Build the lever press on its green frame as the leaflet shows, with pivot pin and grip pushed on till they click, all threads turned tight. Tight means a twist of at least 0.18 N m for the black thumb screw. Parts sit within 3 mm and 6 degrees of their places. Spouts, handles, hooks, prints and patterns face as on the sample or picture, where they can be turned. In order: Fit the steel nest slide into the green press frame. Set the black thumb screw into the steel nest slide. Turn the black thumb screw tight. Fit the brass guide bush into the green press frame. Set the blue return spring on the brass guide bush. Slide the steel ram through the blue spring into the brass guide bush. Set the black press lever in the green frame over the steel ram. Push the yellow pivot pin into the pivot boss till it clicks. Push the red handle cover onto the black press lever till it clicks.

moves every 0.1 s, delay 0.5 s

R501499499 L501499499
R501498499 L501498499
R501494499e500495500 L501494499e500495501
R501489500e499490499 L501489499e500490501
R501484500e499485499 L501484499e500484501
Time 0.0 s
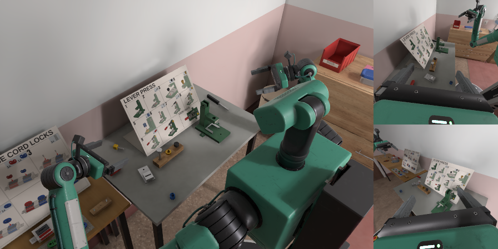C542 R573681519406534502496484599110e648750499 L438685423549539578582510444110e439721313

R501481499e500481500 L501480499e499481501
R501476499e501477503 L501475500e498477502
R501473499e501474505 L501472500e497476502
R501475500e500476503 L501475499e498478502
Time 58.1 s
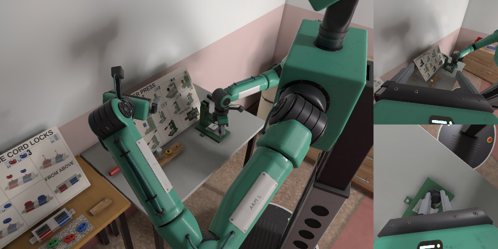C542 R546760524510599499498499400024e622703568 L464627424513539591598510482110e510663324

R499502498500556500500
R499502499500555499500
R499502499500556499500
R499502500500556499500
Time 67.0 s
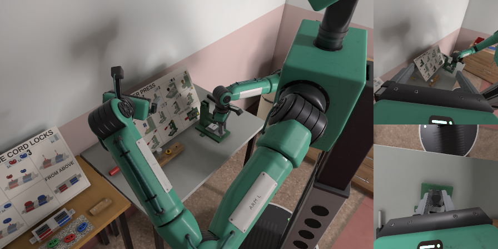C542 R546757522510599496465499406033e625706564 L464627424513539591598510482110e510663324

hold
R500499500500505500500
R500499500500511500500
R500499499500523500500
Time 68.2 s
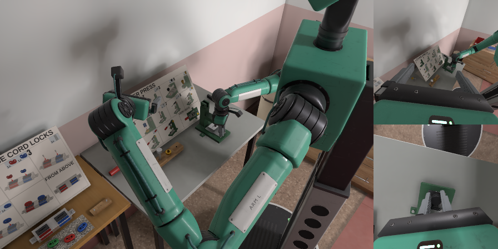C542 R546761523509599493447499415024e629709558 L464627424513539591598510482110e510663324

R499500501500554499500
R500500501500555499500
R500500502500554499500e504511451
R501500502500553498500
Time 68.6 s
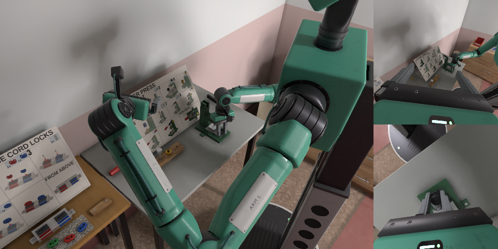C542 R545761522502599488402499478024e635716544 L464627424513539591598510482110e510663324

R501500502500552498500
R502500502499544498500e495503455
R503500501499530499500
R504500500499516499500
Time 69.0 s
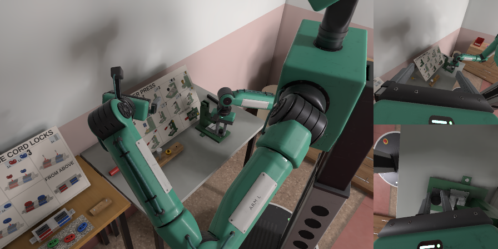C542 R543761522494599489411499545024e639720529 L464627424513539591598510482110e510663324

R504500499499507499500
hold
hold
R504500499499499499510
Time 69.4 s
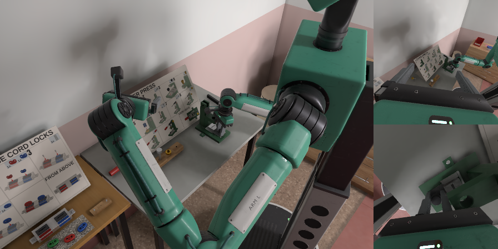C542 R542761523489599496468500595024e638722505 L464627424513539591598510482110e510663324

R504500499499499498509
hold
hold
R500499499500498500500
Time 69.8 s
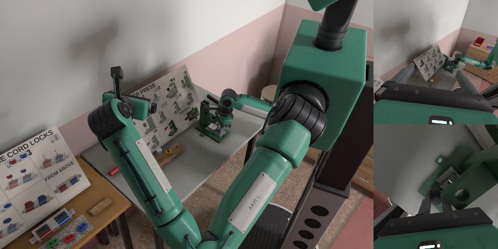C542 R542761524488599497479500598024e638722503 L464627424513539591598510482110e510663324

R500496499500495501500
R501492500500490501500
R502489500500476500500e500500529
R503489499500461500500e501498545
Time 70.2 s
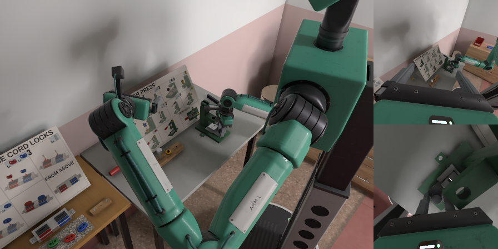C542 R543761524490599497479501598033e638723503 L465627424513539591598510482110e510663324

R504492498499449501500e500495555
R505496498499443501500e498492558
R505498498499441501500e494489557
R505499499499441500500e490486554
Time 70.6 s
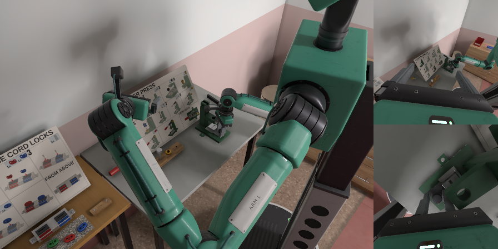C542 R543760523489599496472501596033e638723505 L464627424513539591598510482110e510663324

R505499499500441500500e487484551
R505500499500441501500e485483547
R505500500499441501500e483482543
R504499502499441500500
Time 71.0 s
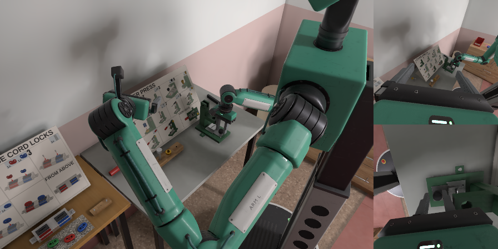C542 R544757522494599490412500548033e638719532 L464627424513539591598510482110e510663324

R502499504499441500500
R501501505500442500500
R500506506500447500500
R500510505499453500500
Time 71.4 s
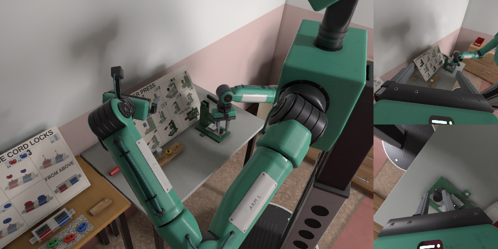C542 R546757521503599490407499464033e633712552 L464627424513539591598510482110e510663324

R500510503499469500500
R501507502500484501482
R501504501500494501500
R501502501500498500500
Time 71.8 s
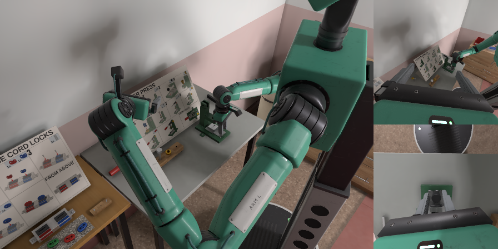C542 R546757523510599496465499406033e624705565 L464627424513539591598510482110e510663324

hold
R501502500500502500500
R501502500500508500500
R501502499500516500500
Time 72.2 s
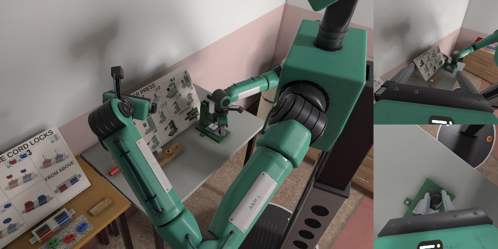C542 R546761524510599499503499400024e622702568 L464627424513539591598510482110e510663324

R501502499500531500500
R500502498500544500500
R500502498500552500500
R499502498500555500500
